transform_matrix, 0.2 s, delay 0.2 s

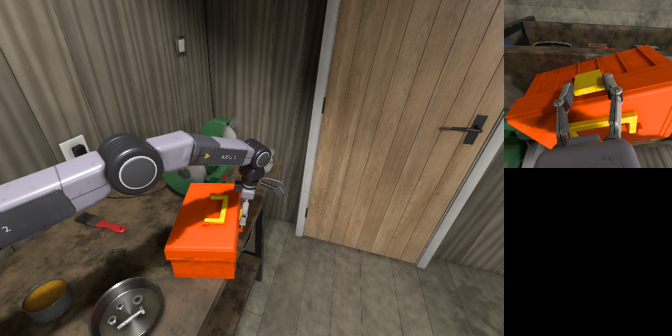R 537 -276 111, -6 15 -99, -95 -31 1, 42. Camera 64 -470 588, 80 28 -53, 33 -94 0
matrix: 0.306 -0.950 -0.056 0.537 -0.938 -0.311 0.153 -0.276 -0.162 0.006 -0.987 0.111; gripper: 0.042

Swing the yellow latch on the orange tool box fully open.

matrix: 0.307 -0.950 -0.050 0.541 -0.940 -0.311 0.142 -0.288 -0.150 0.003 -0.989 0.106; gripper: 0.039
